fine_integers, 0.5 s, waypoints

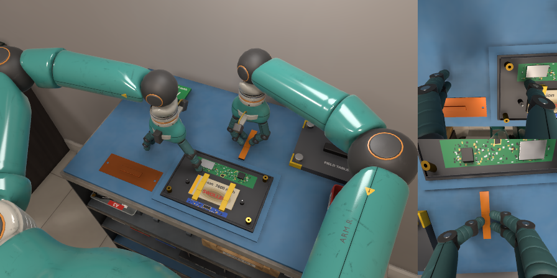R 563 -25 35, -2 0 -100, 1 100 0, 8, tips 0 -13 145, 12 12 146, -12 12 146. L 445 131 34, 2 2 -100, -10 -99 -3, 126, tips 0 76 145, 12 -74 146, -12 -74 146. Base. Camera 64 -163 700, 55 27 -79, 41 -91 -4
56275,-2507,3518,-180,-31215,23,767,0,-1303,14527,1151,1167,14645,-1152,1181,14631,44545,13142,3377,-31118,1611,-303,12610,0,7555,14546,1152,-7400,14623,-1151,-7400,14632,0,0,0

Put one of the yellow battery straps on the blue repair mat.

50496,-478,6643,-186,-31218,2,578,0,-1243,14570,1152,1051,14715,-1152,1067,14704,44516,13310,2471,-30609,1553,-230,11697,0,6790,14815,1152,-7390,14631,-1151,-7390,14640,6,3,2
